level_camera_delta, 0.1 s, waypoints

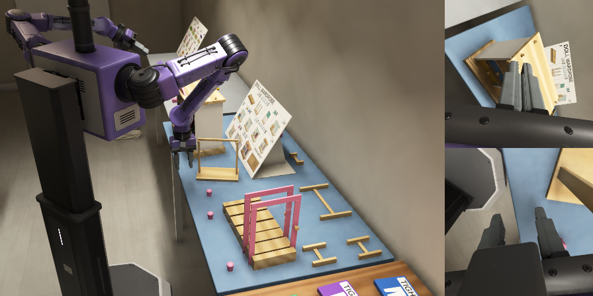R -145 883 1446, 1 100 -1, 96 -1 29, 42. L -349 577 1932, 77 60 22, 64 -69 -34, 4. Base. Camera 962, 0 49 87, 100 -1 0

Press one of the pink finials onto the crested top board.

R563522442502502501500 L500500499500501501503 B500500500
